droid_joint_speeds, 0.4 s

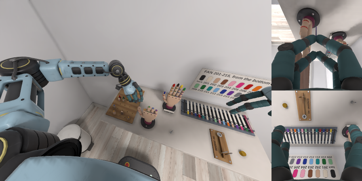R joints 114 72 -94 109 103 -105 -51, 419 -329 316, 0 0 -100, 0 100 0, 112, tips 19 -66 131, 19 66 131, -19 66 131, -19 -66 131. L joints 98 59 -105 116 -72 56 51, 429 112 186, 2 -49 -87, 100 1 1, 0, tips 19 5 130, 19 -8 130, -19 -6 130, -19 5 131. Torso joints 719. Base. Camera 127 25 617, 63 22 -75, 33 -94 0

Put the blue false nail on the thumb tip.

[0.00, 0.00, 0.00, 0.00, 0.00, 0.00, 0.00, 0.00, 0.000, 0.000, 0.000, 0.000, 0.000, 0.000, 0.000, 0.000, 0.000, 0.000, 0.000, 0.000, 0.04, -0.02, 0.01, 0.23, -0.12, -0.05, 0.29, 1.00, 0.000, 0.000, 0.000, 0.000, 0.000, 0.000, 0.000, 0.000, 0.000, 0.000, 0.000, 0.000, 0.000, 0.000, 0.000, 0.000]
